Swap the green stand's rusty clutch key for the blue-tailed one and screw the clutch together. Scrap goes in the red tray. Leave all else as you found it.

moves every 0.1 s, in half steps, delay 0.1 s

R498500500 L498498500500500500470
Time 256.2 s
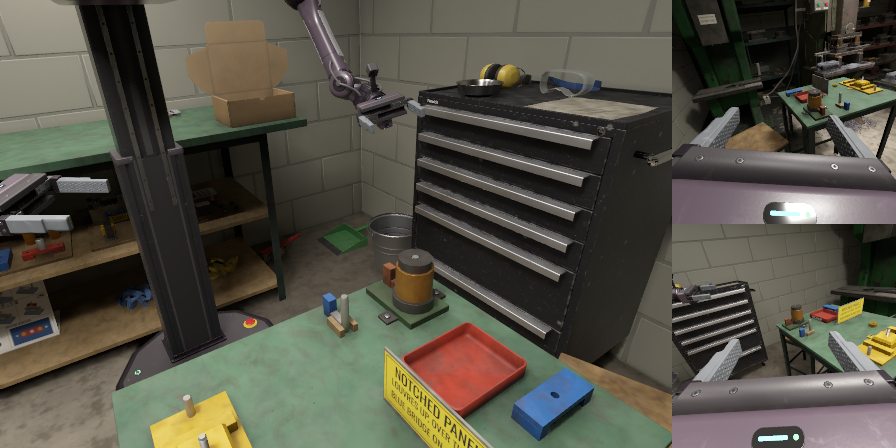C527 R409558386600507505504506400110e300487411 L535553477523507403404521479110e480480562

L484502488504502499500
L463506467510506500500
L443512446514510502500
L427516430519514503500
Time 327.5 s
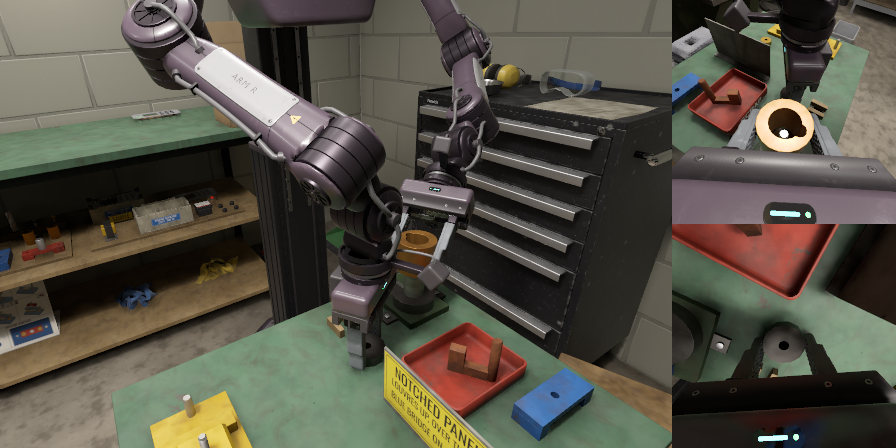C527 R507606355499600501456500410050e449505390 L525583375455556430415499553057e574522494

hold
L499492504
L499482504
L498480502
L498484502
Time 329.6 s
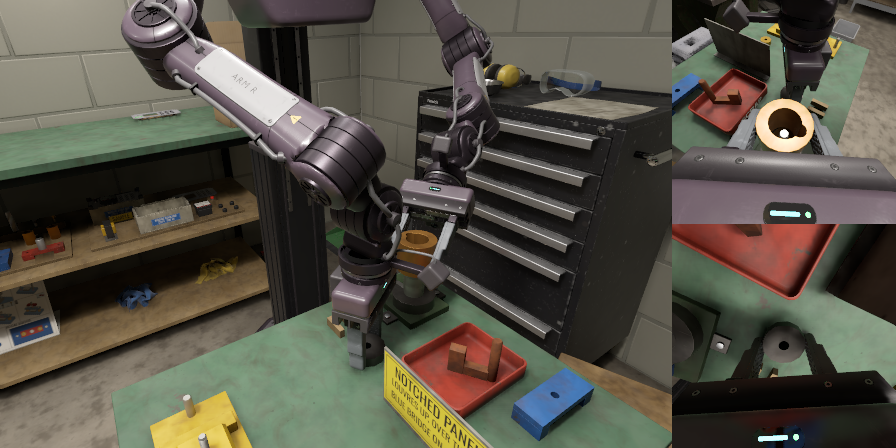C527 R507606355499600501456500410050e449505390 L525583375455556430416500554057e574521494

hold
L499492504
L499482504
L498478502
hold
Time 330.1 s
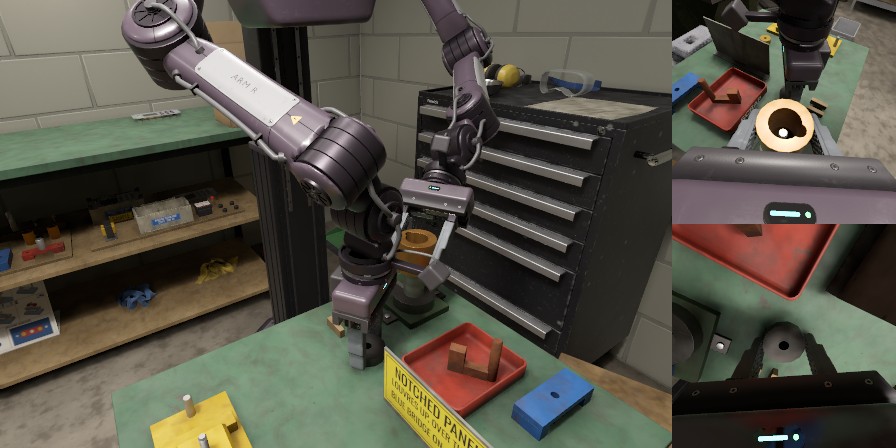C527 R507606355499600501456500410050e449506390 L525582375455557431416499554057e575521494

hold
hold
L500500502
L500506502
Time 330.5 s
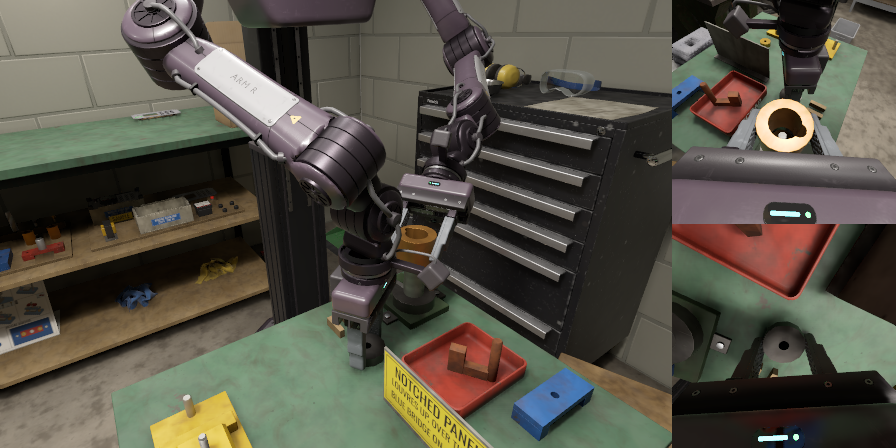C527 R507606355499600501456500410050e449506390 L525581375455557431416500554057e575521494

L499506506
L495502507
L496498503
L498498498
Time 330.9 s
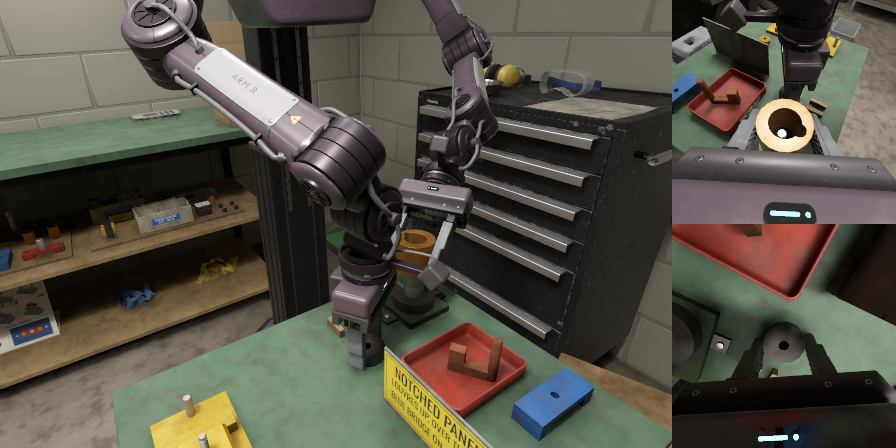C527 R507606355499600501456500410050e449506390 L525583375456557431416500554057e574522494

L504500497
L508500499
L507500505
L505500509
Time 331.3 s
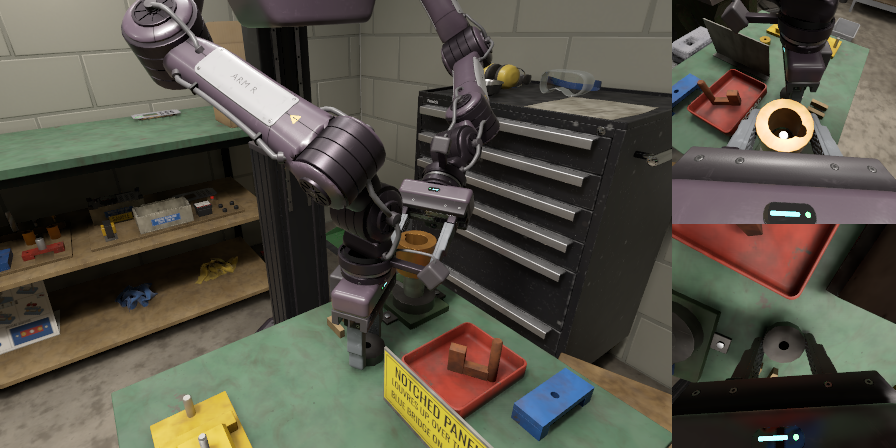C527 R507606355499600501456500410050e449506390 L525583375455556431416499554057e575521493

L501502508
L499504504
L497504505
R498496502
